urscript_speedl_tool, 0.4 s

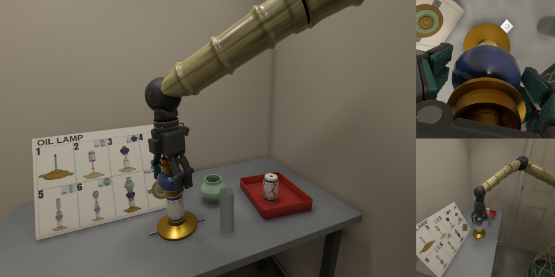R -113 268 483, -1 100 0, 69 1 -72, 93. Base. Camera 422, -2 30 95, 100 5 0

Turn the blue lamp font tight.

speedl(in_tool([0.002, 0.000, 0.001, -0.01, 0.00, -2.03]), a=5)
rq_move(43)
set_base([0.000, 0.000, 0.000])
